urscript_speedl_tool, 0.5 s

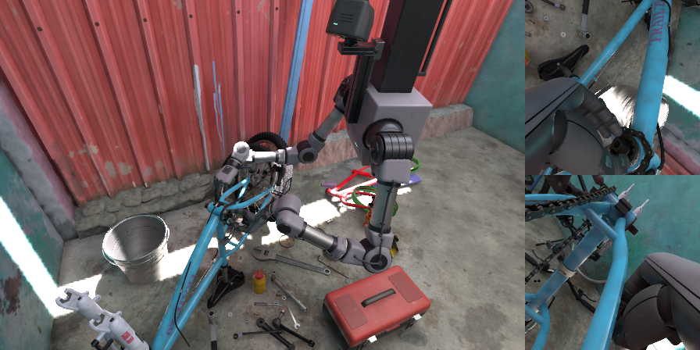R -161 889 925, -26 90 -34, -38 -42 -83, 0, tips 14 39 124, 21 49 125, 5 49 124, -11 41 60, -27 38 55. L -95 792 722, -89 0 45, 13 -96 27, 26, tips 15 -29 125, 22 -65 125, 5 -75 129, -11 -40 66, -27 -38 60. Base. Camera 1335, 1 64 77, 100 -1 0

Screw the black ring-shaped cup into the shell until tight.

speedl(in_tool([0.000, 0.000, 0.000, 0.00, 0.00, 0.00]), a=5) # right
rq_move(254) # right
set_thumb([0.000, 0.000, 0.000]) # right
set_index([0.000, 0.002, 0.000]) # right
set_middle([0.000, 0.000, 0.000]) # right
set_ring([0.000, 0.000, 0.000]) # right
set_little([0.000, 0.000, 0.000]) # right
speedl(in_tool([-0.001, -0.001, 0.000, 0.00, 0.01, -1.88]), a=5) # left
rq_move(197) # left
set_thumb([0.000, 0.000, 0.000]) # left
set_index([0.000, 0.000, 0.002]) # left
set_middle([0.000, 0.016, -0.005]) # left
set_ring([0.000, 0.000, 0.000]) # left
set_little([0.000, 0.000, 0.000]) # left
set_base([0.000, 0.000, 0.000])
